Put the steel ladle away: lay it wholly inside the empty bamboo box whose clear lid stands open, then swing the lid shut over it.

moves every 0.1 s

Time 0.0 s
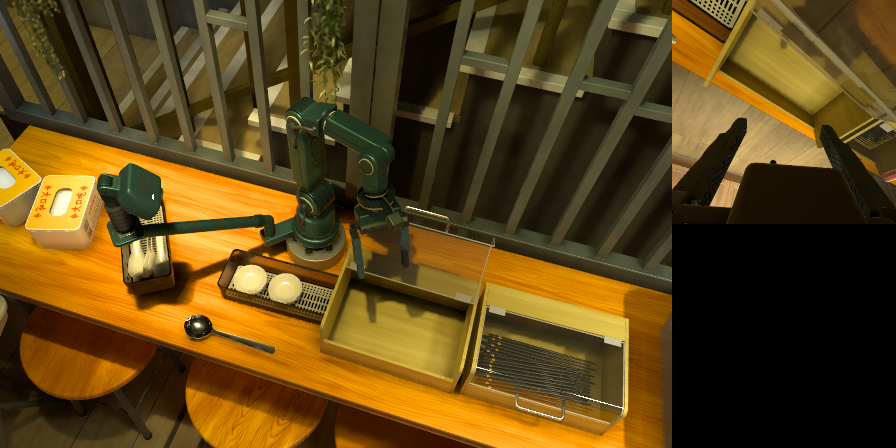C553 R531749408513593465596496526080

hold
R495501499500506501500
R487504497501515502500
R471509494501526504500
R454514492501535505494
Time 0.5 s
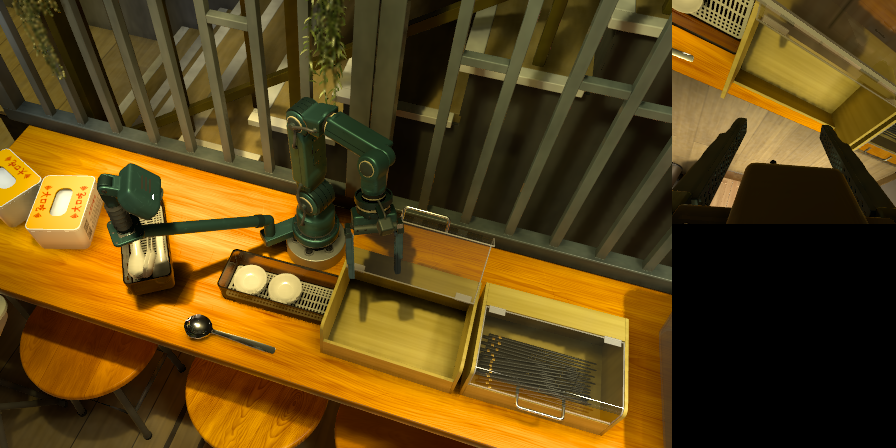C553 R525751407503593464600499505074

R441519490500540506500
R436521490499542506492
R435524492499543507500
R436527494498543507493
R436530496497544508500
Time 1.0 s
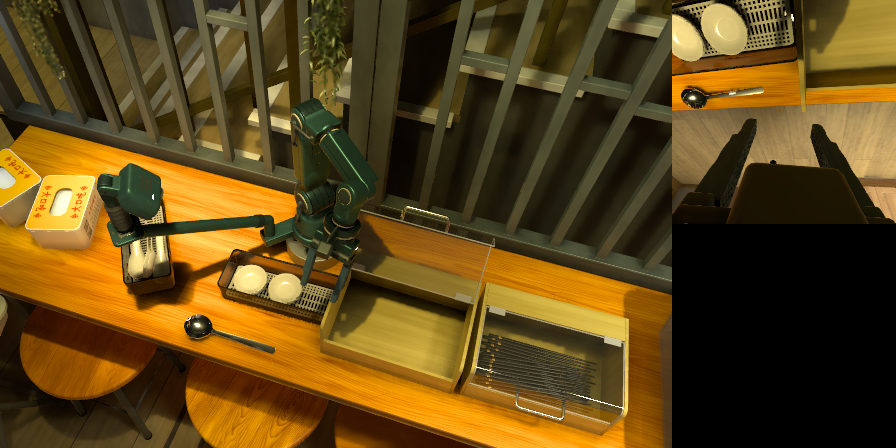C553 R496762403472592472581507442059

R438531498496545509492
R439532499495546510500
R440533500494546510494
R440533500493545511500
R441533500493543511500
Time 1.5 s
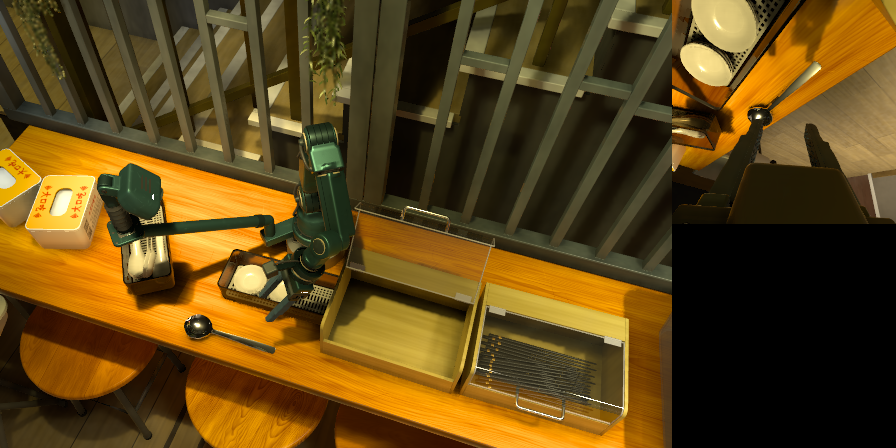C553 R469777402446584495522509403045

R443534499494540511500
R446536499494537510500
R455536499495530508500
R467534499496521506500
R480525499497512504500
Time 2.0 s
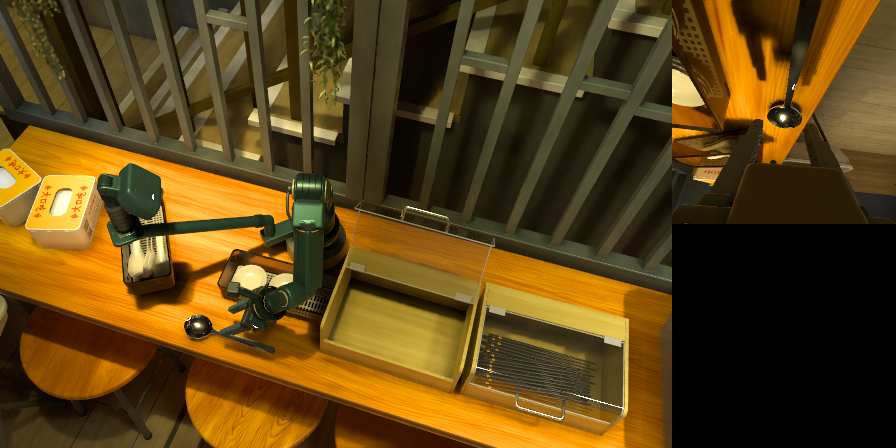C553 R448792402439577518473501404045

hold
hold
hold
R500502500
R499510500
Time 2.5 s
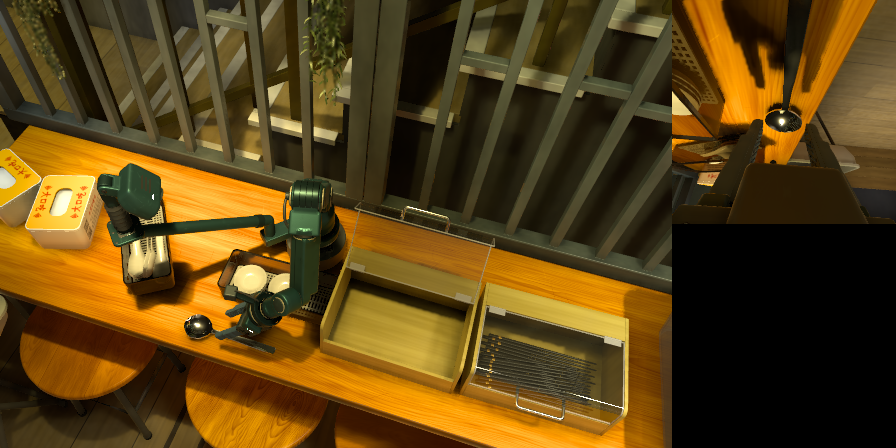C553 R447795401439577518471500404045

R498520500
R497527500
R497528500
R497523500
R498517500
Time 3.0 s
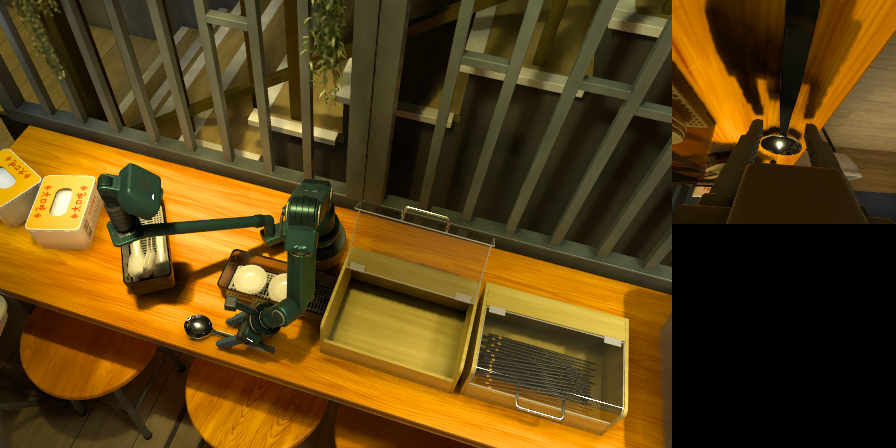C553 R446805401438577519471500404045

R499510500
hold
hold
R500500500500500500460
R500500500500500500460
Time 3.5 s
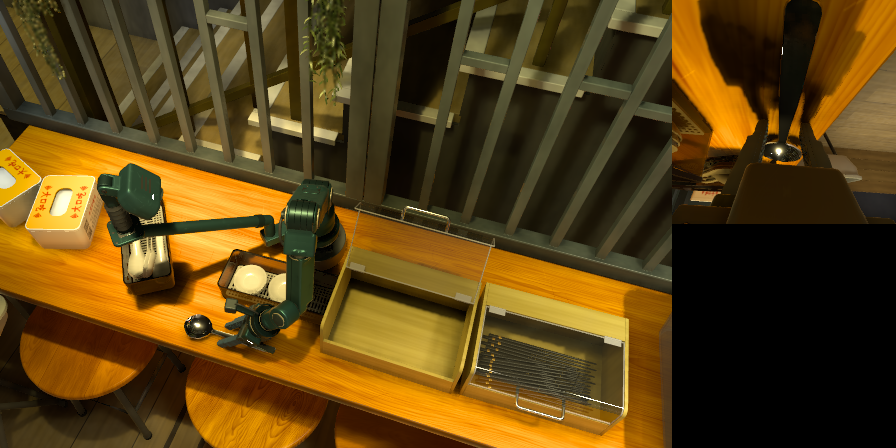C553 R445808401439577518471500404019

R500500500500500500466
hold
R500498500
R500489500
R500478500
R500471500
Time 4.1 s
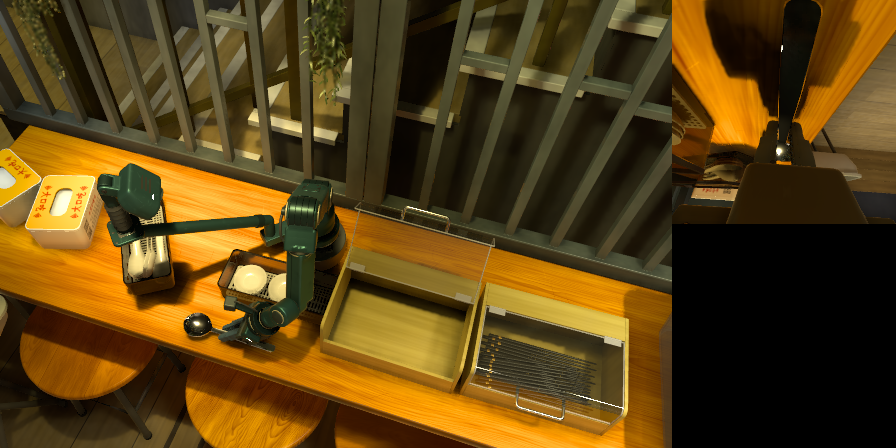C553 R445804401439577518471500404012

R500471500
R500480500
hold
hold
hold
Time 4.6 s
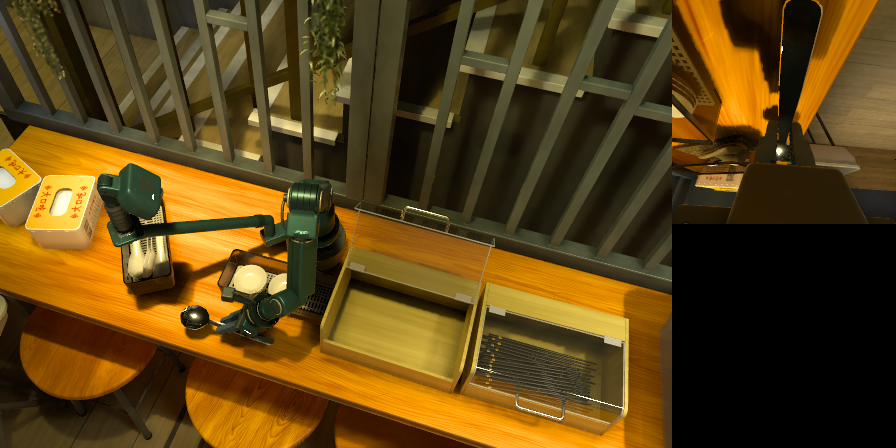C553 R445796401439577518471500404012

R504490500499503499500
R510478499497508497500
R522467498492518494500
R534462498489527490500
R545461497487534488500
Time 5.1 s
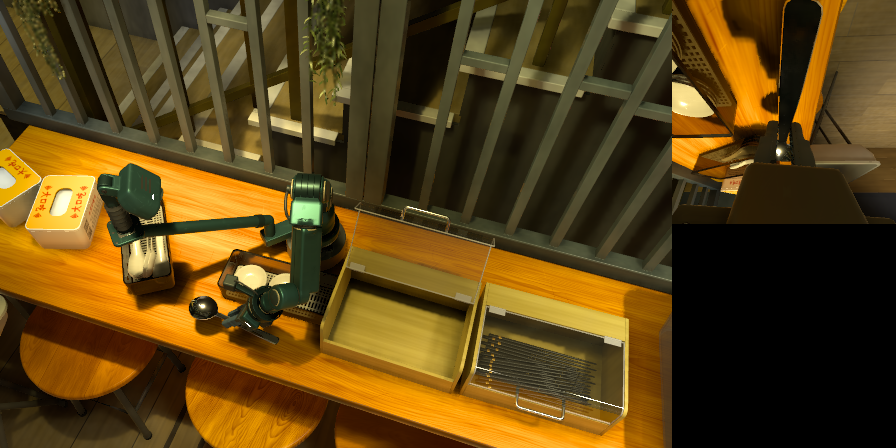C553 R452786401448582522453494412012

R551462495487537487500
R554464494488539487500
R555465494489541487500
R557468493491542488500
R560470491493542488500
